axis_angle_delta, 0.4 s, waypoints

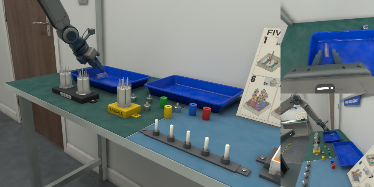R 671 361 59, 65 22 -72, 31 -95 -1, 33. Base. Camera 210 -678 304, 53 79 -31, 83 -55 2

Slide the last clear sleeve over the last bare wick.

position: 0.0 0.3 -2.5; rotation: -0.04 0.11 0.99 0.5
base: 0.0 0.0 0.0
